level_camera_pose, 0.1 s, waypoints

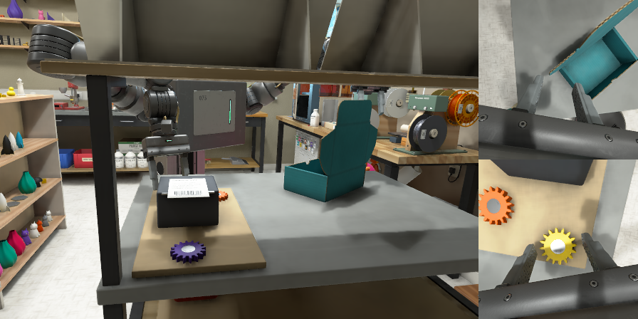R -167 250 769, 18 94 -29, -85 0 -53, 69. L 409 62 974, -5 87 -50, -99 1 11, 45. Base. Camera 289, 1 23 97, 100 -3 0
R458562442518594471415500447069 L602516493495587450401501511045 B500500500

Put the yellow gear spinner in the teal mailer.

R458565442519594470416500446070 L602516493496587450400501510045
